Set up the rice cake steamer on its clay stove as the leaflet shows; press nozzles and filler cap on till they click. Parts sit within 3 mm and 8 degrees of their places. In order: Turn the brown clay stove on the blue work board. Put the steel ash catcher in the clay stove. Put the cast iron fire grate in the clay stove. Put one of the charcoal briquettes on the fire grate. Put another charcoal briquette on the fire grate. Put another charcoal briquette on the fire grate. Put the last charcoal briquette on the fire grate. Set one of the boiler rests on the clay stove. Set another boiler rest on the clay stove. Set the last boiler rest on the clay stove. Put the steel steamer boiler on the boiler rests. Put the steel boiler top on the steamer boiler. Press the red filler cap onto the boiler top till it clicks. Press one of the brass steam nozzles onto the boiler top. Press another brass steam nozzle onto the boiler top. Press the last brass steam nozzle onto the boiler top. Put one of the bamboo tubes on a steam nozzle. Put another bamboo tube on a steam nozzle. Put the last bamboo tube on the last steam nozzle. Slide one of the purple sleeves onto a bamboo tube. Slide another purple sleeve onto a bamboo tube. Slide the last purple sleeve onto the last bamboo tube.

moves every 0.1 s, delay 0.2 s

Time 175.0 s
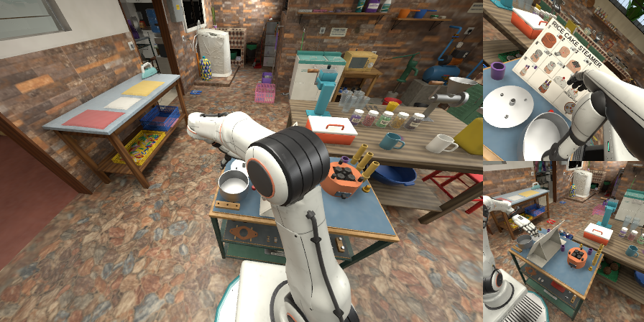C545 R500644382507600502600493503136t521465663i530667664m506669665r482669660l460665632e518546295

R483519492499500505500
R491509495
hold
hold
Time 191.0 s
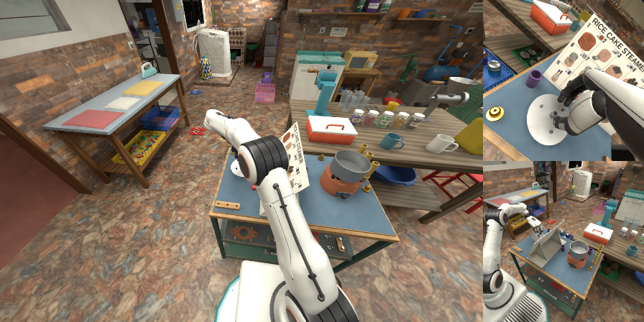C545 R505662417500600500600500503032t521540677i533593678m509593678r486557594l469555585e514568320

R500521498500500501500t500505500i500496500m500495500
R501512499t500505500i500496500m500495500
R501503499t500505500i500496500m500495500
Rt500505500i500496500m500495500
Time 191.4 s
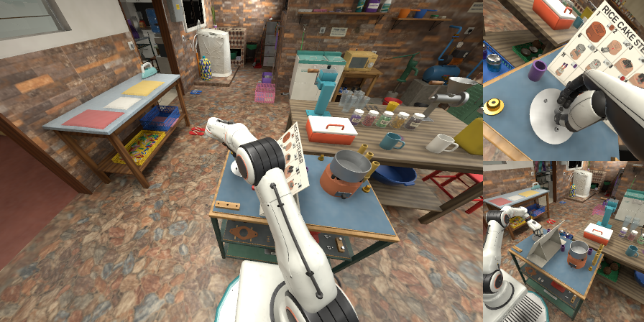C545 R505670416499600500600501503020t521546677i533589678m509587678r486557594l469555585e514571321

Rt500505500i500496500m500495500
R501499499t500500499i500496500m500495500
Ri500496500m500495500
Ri500495500m500495500
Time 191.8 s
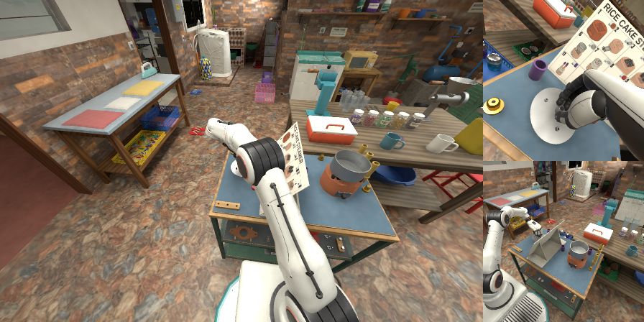C545 R505670416499600500600501503011t521549677i534583678m509580678r486557594l469555585e514570321

Ri500495500m500499500
Rt500503500i500499500m500499499
Rt501509498i499498499m500496498r500500497l501500498
Rt501513496i499496498m500494497r500500496l501501496
Rr500500496
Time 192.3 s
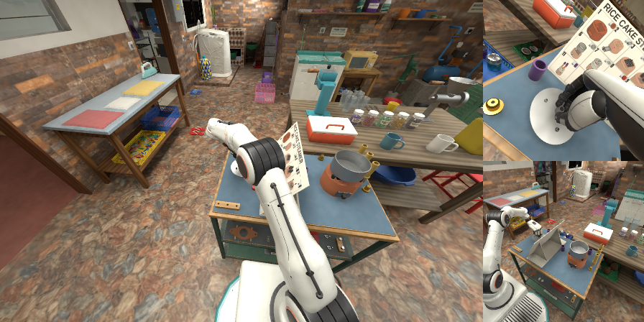C545 R505670416499600500600501503009t521549677i534581678m509578678r486557593l470555584e514570321

Rt501512497i499494498m499494498r500500496l501501496
Rm499494498r500500496l501501497
R502497499r500501496l501501497
R505488498500500499500i498493498r500501496l500501497
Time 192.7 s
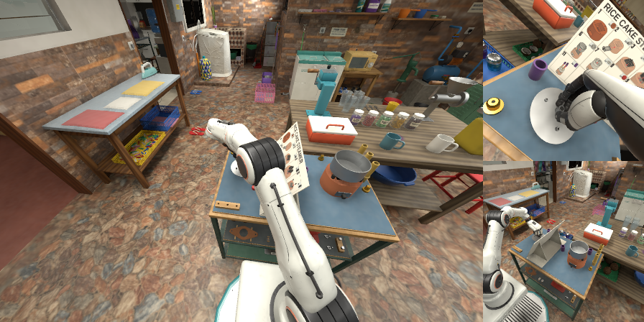C545 R505670416499600500600501503007t522551676i534581678m509577678r486557588l470557579e514570321

R509477497500500498500
R514464495500500498500t501512496i498492497m500494497r500501496l500501497
R520456494500501497500t501514496i498491497l500501497
R523452494500501496500t501516494i498490496m500493496r499501497l500501497
